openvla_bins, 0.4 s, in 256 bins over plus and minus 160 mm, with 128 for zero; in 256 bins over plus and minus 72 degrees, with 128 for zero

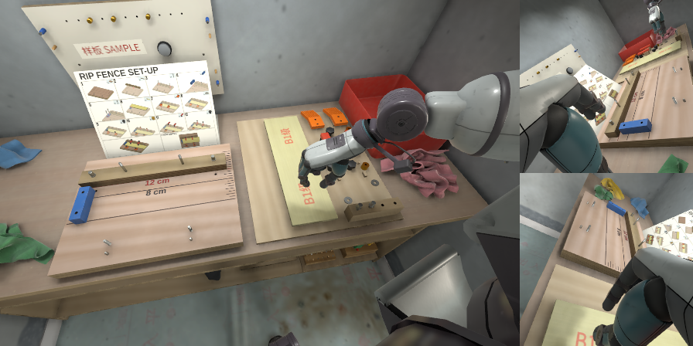R 149 25 607, -1 59 81, -99 -9 5, 12, tips 21 35 153, 23 81 155, 9 54 93. L -712 95 444, 26 37 89, -71 70 -8, 119, tips 21 14 152, 30 -130 154, 6 -130 154. Base. Head -27 54. Camera 655, 0 -59 -81

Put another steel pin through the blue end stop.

222 136 128 128 131 132 25 128 128 128 128 128 128 128 128 128 128 128 128 128 128 128 255 128 128 128 128 128 128 128 128 128 128 128 128 128 128
